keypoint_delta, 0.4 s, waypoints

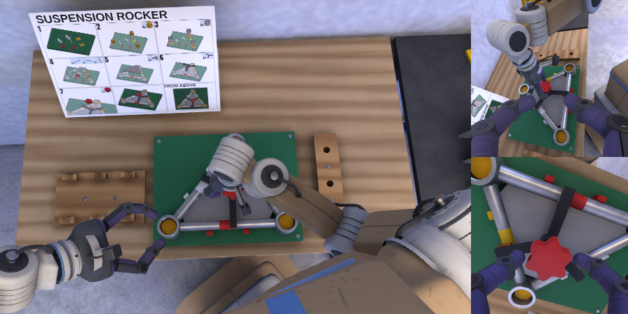R -9 1025 226, 0 100 0, -94 0 -33, 55, tips 0 -36 146, 0 35 147. L -138 776 99, 69 63 36, 25 26 -93, 32, tips 0 25 146, 0 -24 147. Base. Camera 1159, 0 96 28, 100 0 0

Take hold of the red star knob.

R501499501456501548543501448t500500500i500500500 L500500500501501496499499504t500500500i500499500 B500500500
